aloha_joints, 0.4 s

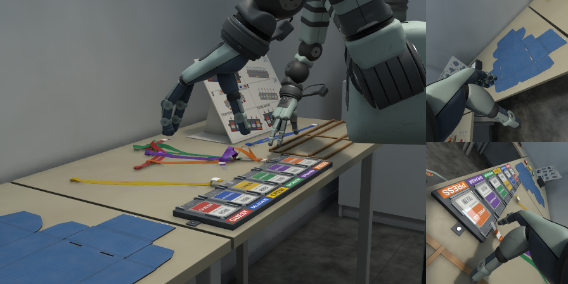R joints 155 34 -50 130 -30 -27 -116, 276 -353 61, -3 -5 -100, 39 92 -5, 81, tips 11 -23 97, 12 86 105, 4 120 94, -8 34 55. L joints 155 2 -86 120 -71 -21 -35, 327 456 271, 0 0 -100, -100 0 0, 81, tips 13 10 103, 18 -89 104, 3 -90 105, -11 -90 102. Torso joints 665. Base. Camera 173 1155 427, 20 -95 -24, -98 -20 -2
[2.697, 0.039, -1.497, 2.102, -1.238, -0.365, -0.613, 1.00, 0.013, 0.010, 0.103, 0.018, -0.089, 0.104, 0.003, -0.090, 0.105, -0.011, -0.090, 0.102, 2.705, 0.599, -0.876, 2.266, -0.529, -0.465, -2.018, 1.00, 0.011, -0.023, 0.097, 0.012, 0.086, 0.105, 0.004, 0.120, 0.094, -0.008, 0.034, 0.055, 0.665, 0.000, 0.000, 0.000]

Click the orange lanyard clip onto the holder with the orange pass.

[2.698, 0.038, -1.498, 2.103, -1.238, -0.365, -0.613, 1.00, 0.013, 0.010, 0.103, 0.018, -0.089, 0.104, 0.003, -0.090, 0.105, -0.011, -0.090, 0.102, 2.661, 0.521, -0.689, 2.178, -0.558, -0.354, -1.594, 1.00, 0.011, -0.024, 0.097, 0.012, 0.085, 0.105, 0.004, 0.120, 0.094, -0.008, 0.034, 0.055, 0.665, 0.000, 0.000, 0.000]
